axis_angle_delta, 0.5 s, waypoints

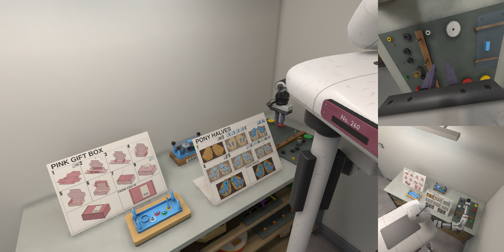R 808 -66 132, 1 0 -100, 85 53 1, 22. Base. Camera -270 436 730, 89 2 -46, -3 -100 -9

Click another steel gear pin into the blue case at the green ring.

position: -0.4 -10.0 -3.4; rotation: -0.91 0.35 -0.23 0.2
base: 0.0 0.0 0.0
